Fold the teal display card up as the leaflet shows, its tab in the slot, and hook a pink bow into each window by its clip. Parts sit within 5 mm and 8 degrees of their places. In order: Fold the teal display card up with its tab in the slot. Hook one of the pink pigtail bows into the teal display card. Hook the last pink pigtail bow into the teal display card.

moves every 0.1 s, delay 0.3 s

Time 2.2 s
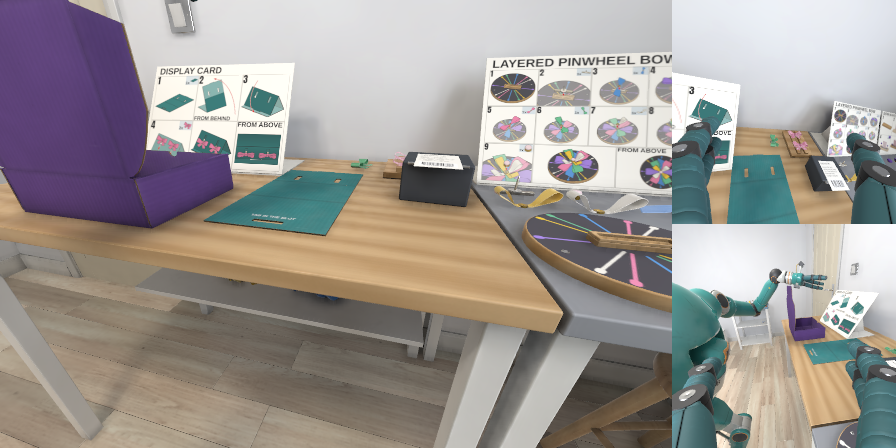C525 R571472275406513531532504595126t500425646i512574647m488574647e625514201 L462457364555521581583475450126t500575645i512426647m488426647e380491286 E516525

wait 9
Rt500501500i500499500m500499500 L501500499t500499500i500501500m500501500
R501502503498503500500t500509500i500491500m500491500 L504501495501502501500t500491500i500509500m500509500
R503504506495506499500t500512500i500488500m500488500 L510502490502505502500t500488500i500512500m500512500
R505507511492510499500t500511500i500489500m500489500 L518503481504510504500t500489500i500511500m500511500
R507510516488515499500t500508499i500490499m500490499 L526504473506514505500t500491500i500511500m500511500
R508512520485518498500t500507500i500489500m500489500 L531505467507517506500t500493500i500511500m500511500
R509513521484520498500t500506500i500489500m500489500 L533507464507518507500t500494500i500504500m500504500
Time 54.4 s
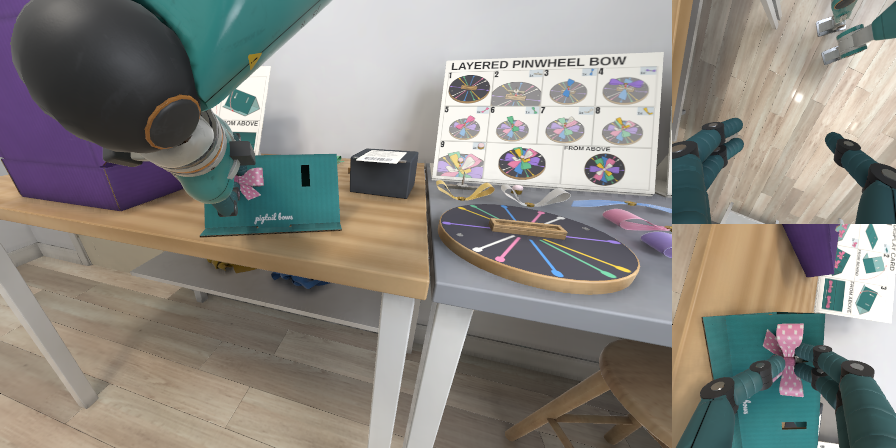C525 R465526340485548586491412547009t500492643i512519647m488517647e524454323 L421509271500600507508507401086t500552645i512450646m488450647e371445212 E476525

R499500500t500501500i500495498m500494498
Ri500498500
Rt500501500
Ri500500501m500499501
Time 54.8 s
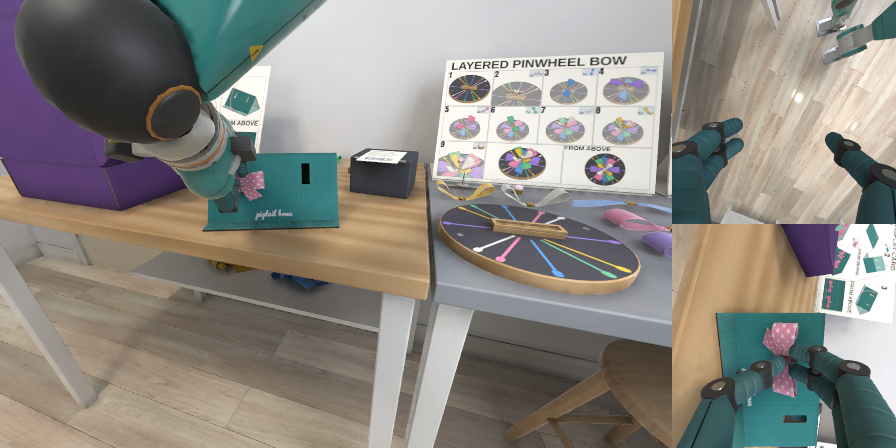C525 R465526340485548586491413548003t500493643i512513645m488512646e524453323 L421509271500600507508507401086t500552645i512450646m488450647e371445212 E476525

Rt500501500m500500501
R500499501
Rt500502499i500498499m500498499
R500498502t500501500i500499500m500500499
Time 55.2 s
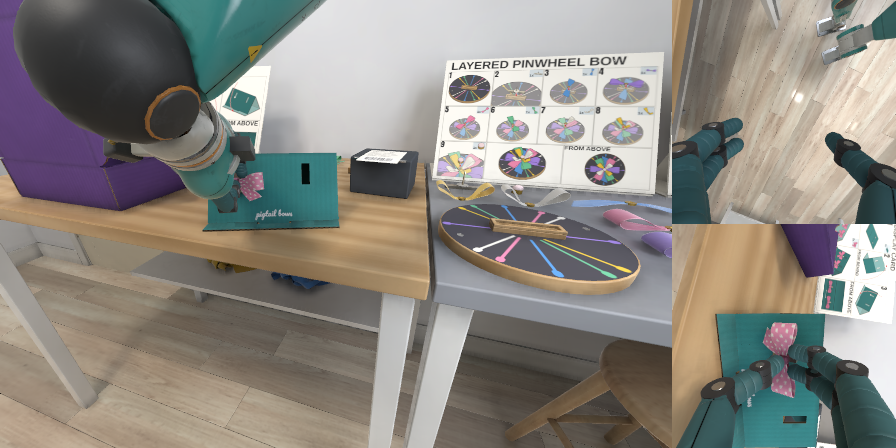C525 R465526340485548586491413548003t500492644i512513646m488511646e524453323 L421509271500600507508507401086t500552645i512450646m488450647e371445212 E476525

R500498502i500498500m500499500
R500498502t500502499
R500498502t500503498i500498499m500498500
R500497503t500504498m500497499
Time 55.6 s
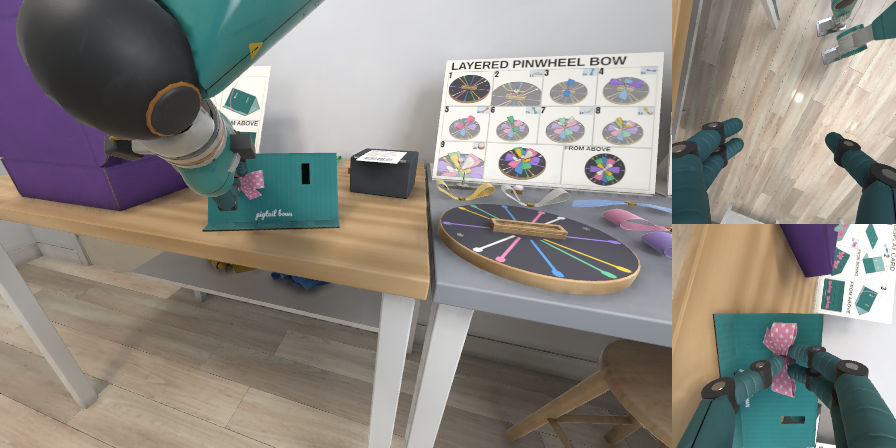C525 R465525341485548586491413548003t500492644i512512646m488511646e524452323 L421509271500600507508507401086t500552645i512450646m488450647e371445212 E476525

hold
R500498502
Ri500498500
R500499501
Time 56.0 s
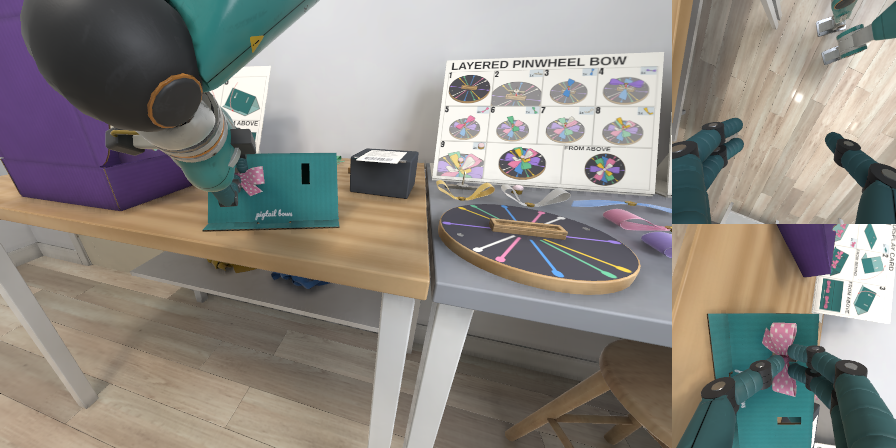C525 R465524342485548586491413548003t500492644i512512646m488511646e525451323 L421509271500600507508507401086t500552645i512450646m488450647e371445212 E476525

hold
hold
R500500501498500500500
R500500502496500500500
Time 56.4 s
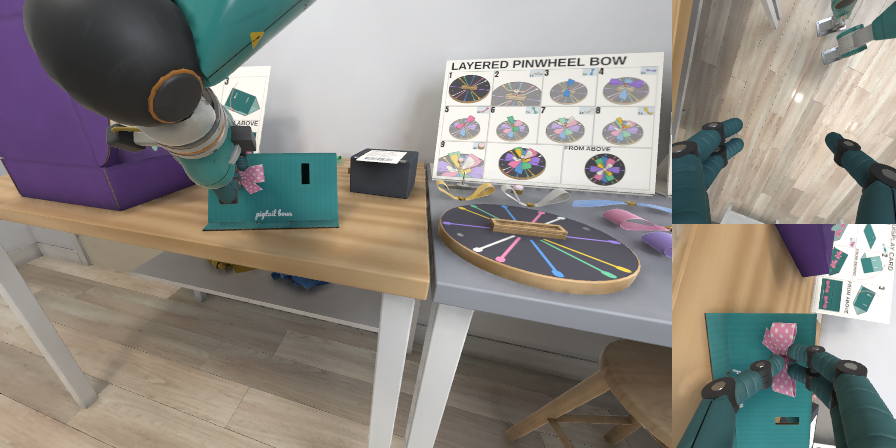C525 R465524342485548586491413548003t500492644i512512646m488511646e526451323 L421509271500600507508507401086t500552645i512450646m488450647e371445212 E476525

R500499502494500500500
R500499503492501500500
R500499504491501500500
R499499504491500500500
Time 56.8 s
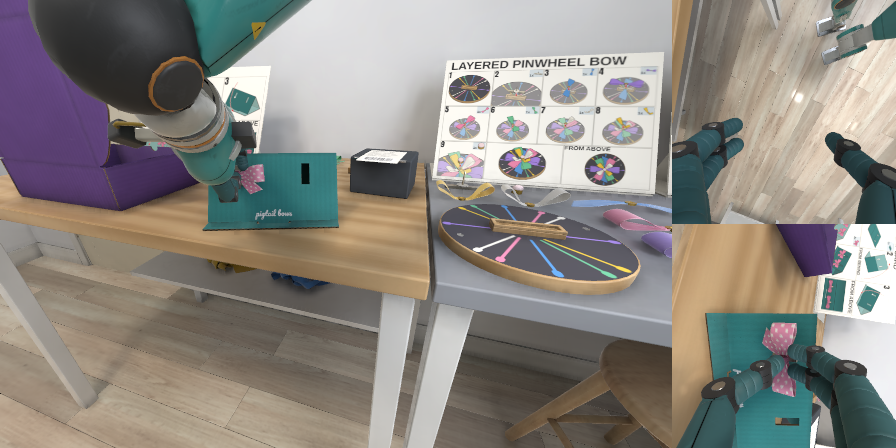C525 R465524343485552584491414551002t500492644i512512646m488511646e527450324 L421509271500600507508507401086t500552645i512450646m488450647e371445212 E476525

R499499504491500499500
R499498503491500500500
R500498503491501500500
R500499503492501500500
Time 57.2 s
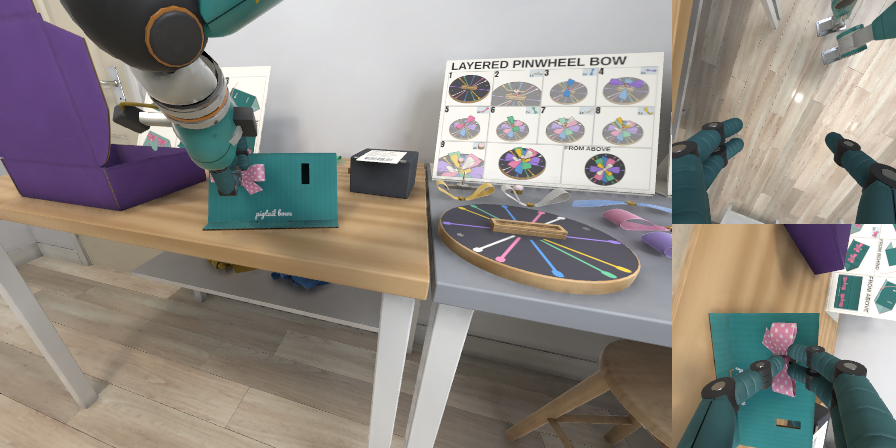C525 R465523344486562577491422562002t500492644i512512646m488511646e531448325 L421509271500600507508507401086t500552645i512450646m488450647e371445212 E476525

R500500504492500500500
R500500504491500500500
R500499503493500500500
R500499502495500500500
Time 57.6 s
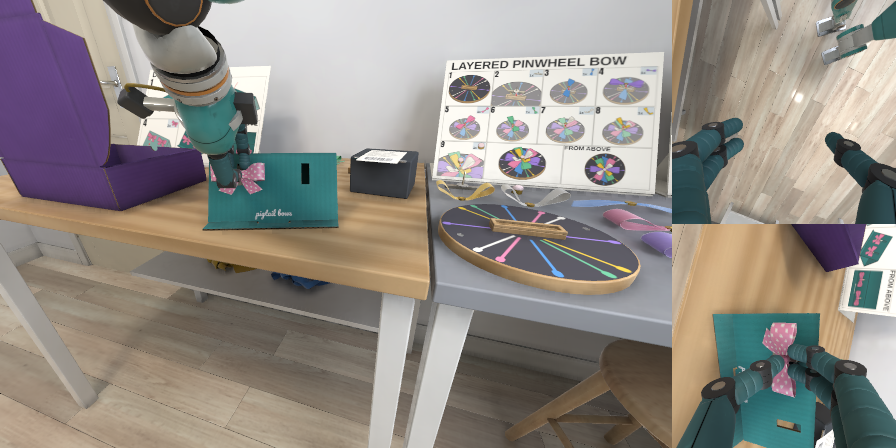C525 R465523345487572569492430571002t500492644i512512646m488511646e535447326 L421509271500600507508507401086t500552645i512450646m488450647e371445212 E476525

R499500501
hold
hold
hold
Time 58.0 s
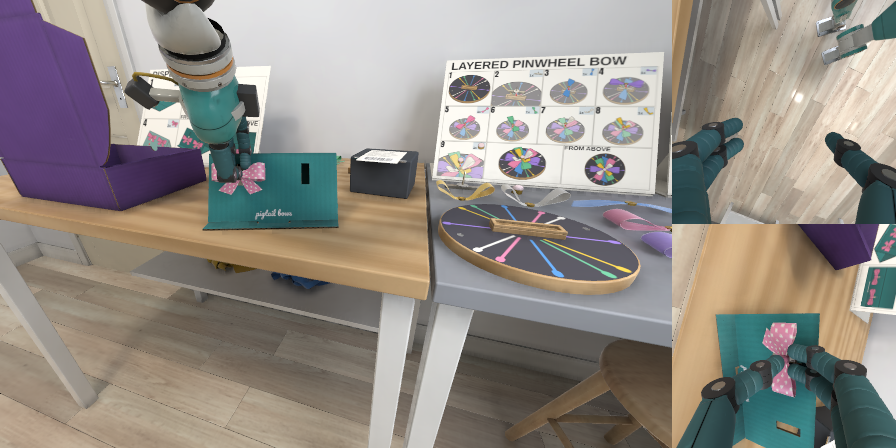C525 R465523346487578561492437578002t500492644i512512646m488511646e538446326 L421509271500600507508507401086t500552645i512450646m488450647e371445212 E476525

R500501500
R500502500
R501502499
R501502498
R500503499
R500503499
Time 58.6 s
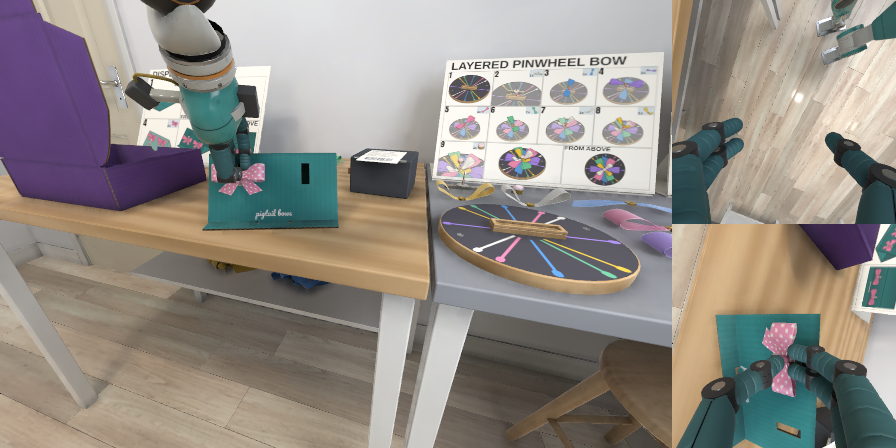C525 R465523346487578561492438578002t500492644i512512646m488511646e538446326 L421509271500600507508507401086t500552645i512450646m488450647e371445212 E476525

hold
hold
hold
R500501499
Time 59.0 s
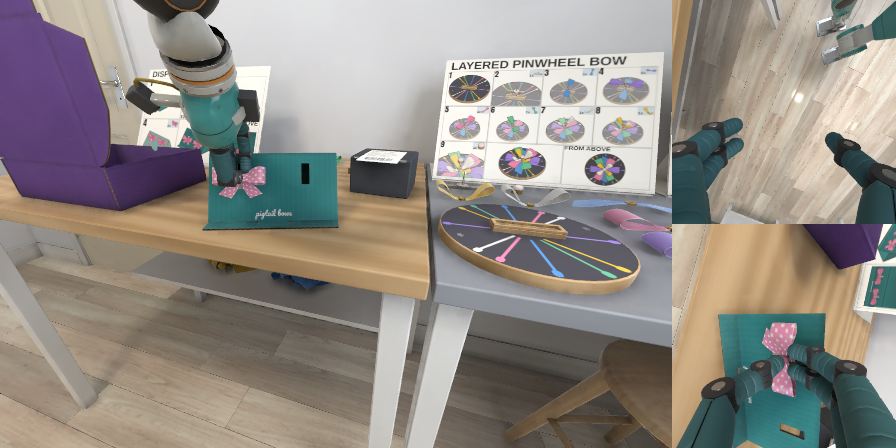C525 R465525346487578561492438578002t500492644i512512646m488511646e538447327 L421509271500600507508507401086t500552645i512450646m488450647e371445212 E476525

R500503498
R500505497
R500506497t500505498i500499500m500498500
R500506497
R500505497
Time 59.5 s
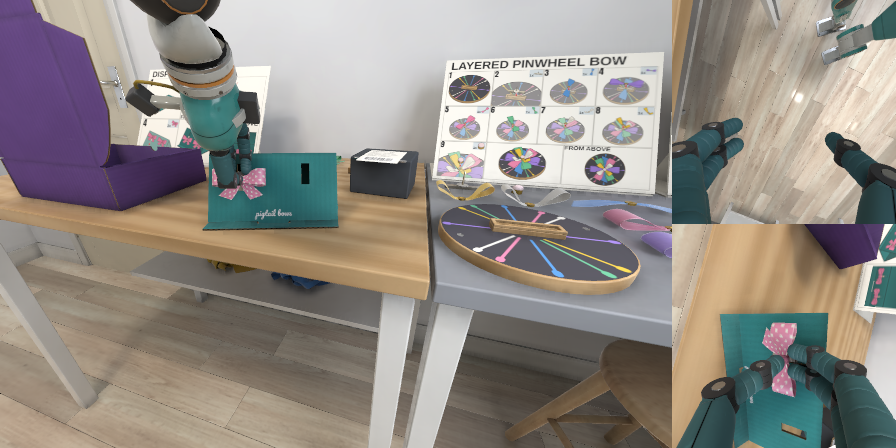C525 R465525345487578561492438578002t500492644i512512646m488511646e538447327 L421509271500600507508507401086t500552645i512450646m488450647e371445212 E476525

R500504498
R500503499
hold
hold
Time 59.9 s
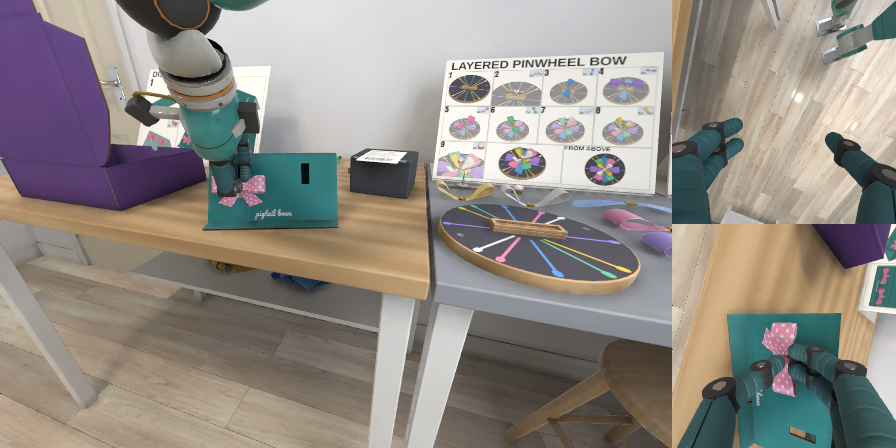C525 R465528344487578561492437578003t500492644i512512647m488511647e537449327 L421509271500600507508507401086t500552645i512450646m488450647e371445212 E476525

Rt500503498
Rt500501500i500499500m500499500
Rt500499500i500501500m500501500
Rt500498500i500502500m500503500
Rt500497500i500504500m500504500
Rt500495500i500505500m500505500
Rt500486501i500512500m500512500
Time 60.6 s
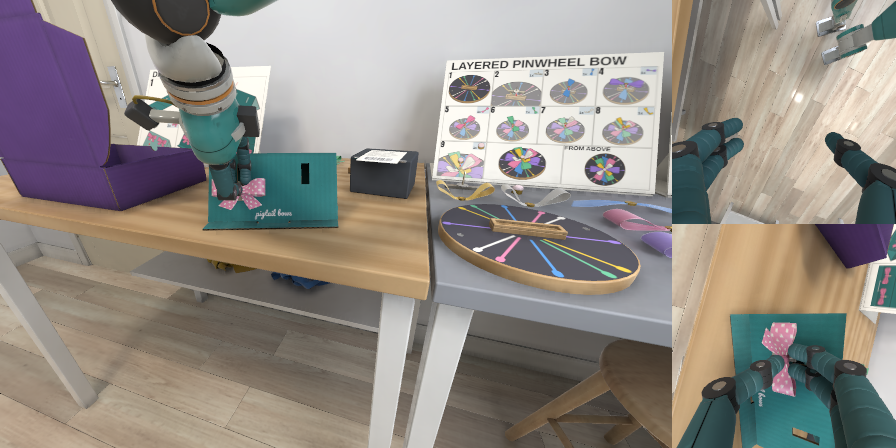C525 R465528344487578561492437578003t500492644i512512647m488511647e537449327 L421509271500600507508507401086t500552645i512450646m488450647e371445212 E476525

Rt500487501i500509500
Rt500489501m500508500
hold
hold
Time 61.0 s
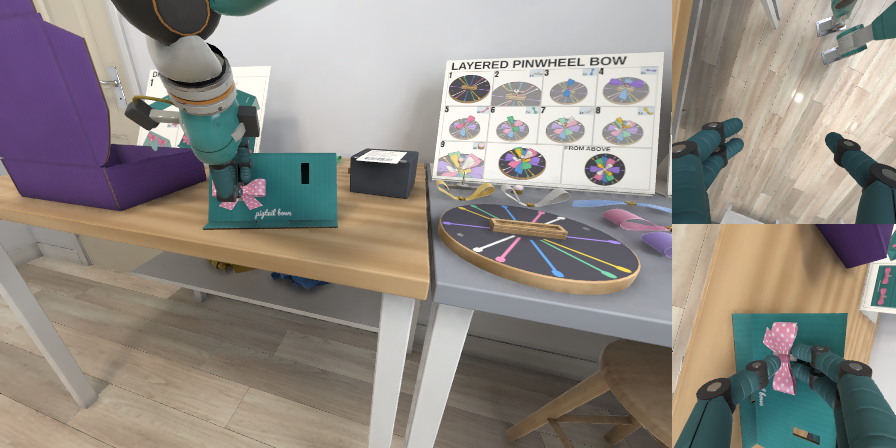C525 R465528344487578561492437578014t500486644i512518647m488517647e537449327 L421509271500600507508507401086t500552645i512450646m488450647e371445212 E476525

hold
Rt500499500
R500499499
R501497498
R501494496
R502491493
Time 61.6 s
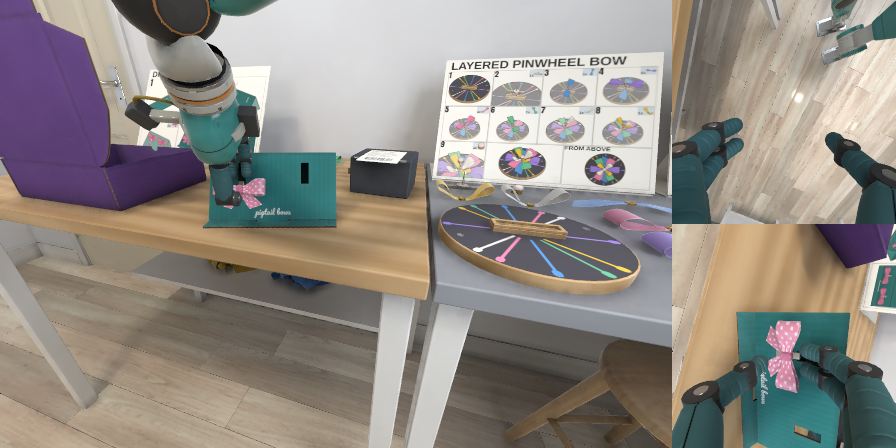C525 R465528344487578561492437578032t500475645i512524647m488524647e537449327 L421509271500600507508507401086t500552645i512450646m488450647e371445212 E476525

R504484489499501500500
R507477487497502500500
R513471490495503500500
R519469498494504500500
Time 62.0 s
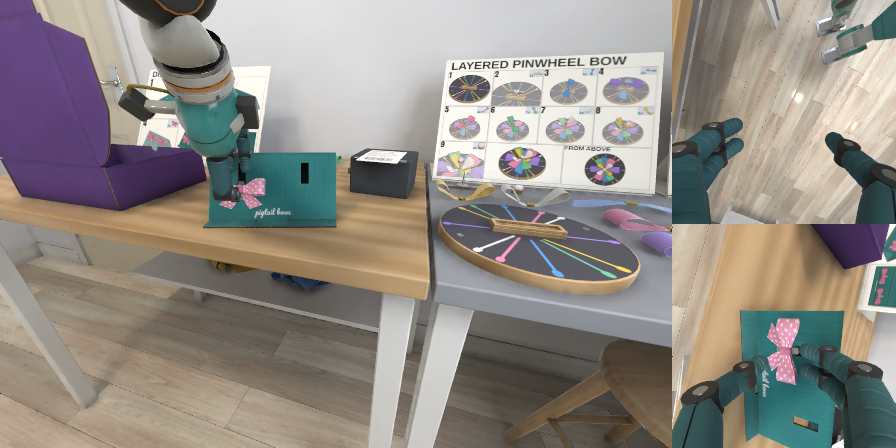C525 R466525341487578561492438578033t500475645i512524647m488524647e537448326 L421509271500600507508507401086t500552645i512450646m488450647e371445212 E476525

R526472514492505500500
R531477528491506500500e540486499
R535480537490507500500
R536481537490506500500
